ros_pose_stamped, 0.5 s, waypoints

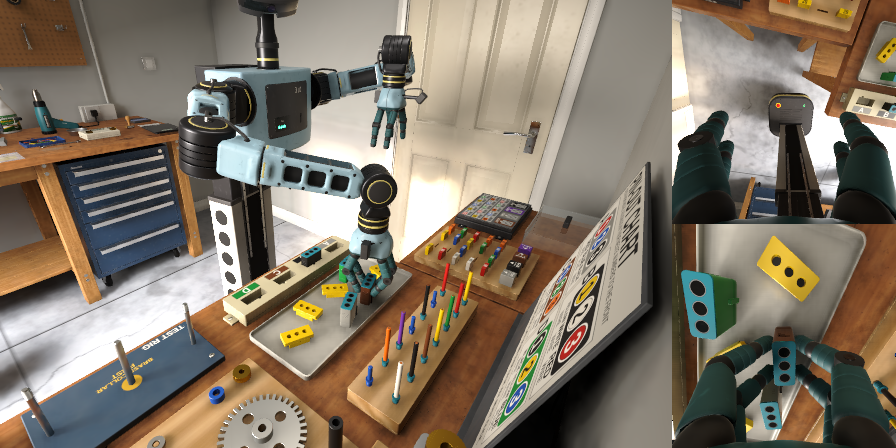R 522 -298 41, 0 -1 -100, 99 12 0, 17, tips 19 -17 131, 19 17 131, -19 17 131, -19 -16 131. L 407 69 262, 0 0 -100, 0 -100 0, 112, tips 19 66 131, 19 -66 131, -19 -66 131, -19 66 131. Base. Camera 738 -850 482, -42 78 -46, 88 48 2
right_pose: {position: {x: 0.5223, y: -0.2975, z: 0.0410}, orientation: {x: 0.662, y: 0.750, z: -0.002, w: 0.003}}
right_gripper: {position: 0.0174}
right_thumb: {thumb_x: 0.0186, thumb_y: -0.0167, thumb_z: 0.1307}
right_index: {index_x: 0.0186, index_y: 0.0169, index_z: 0.1309}
right_middle: {middle_x: -0.0186, middle_y: 0.0174, middle_z: 0.1309}
right_ring: {ring_x: -0.0186, ring_y: -0.0162, ring_z: 0.1311}
left_pose: {position: {x: 0.4075, y: 0.0686, z: 0.2617}, orientation: {x: -1.000, y: 0.000, z: 0.001, w: 0.001}}
left_gripper: {position: 0.1117}
left_thumb: {thumb_x: 0.0185, thumb_y: 0.0661, thumb_z: 0.1310}
left_index: {index_x: 0.0186, index_y: -0.0661, index_z: 0.1310}
left_middle: {middle_x: -0.0186, middle_y: -0.0661, middle_z: 0.1310}
left_ring: {ring_x: -0.0186, ring_y: 0.0661, ring_z: 0.1310}
base: {forward: 0.0000, left: 0.0000, turn_left: 0.000}

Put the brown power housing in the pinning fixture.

right_pose: {position: {x: 0.5201, y: -0.2989, z: 0.0730}, orientation: {x: 0.665, y: 0.747, z: -0.002, w: 0.002}}
right_gripper: {position: 0.0017}
right_thumb: {thumb_x: 0.0186, thumb_y: -0.0051, thumb_z: 0.1262}
right_index: {index_x: 0.0186, index_y: -0.0029, index_z: 0.1222}
right_middle: {middle_x: -0.0186, middle_y: -0.0007, middle_z: 0.1238}
right_ring: {ring_x: -0.0186, ring_y: 0.0027, ring_z: 0.1231}
left_pose: {position: {x: 0.4077, y: 0.0685, z: 0.2615}, orientation: {x: -1.000, y: 0.000, z: 0.001, w: 0.001}}
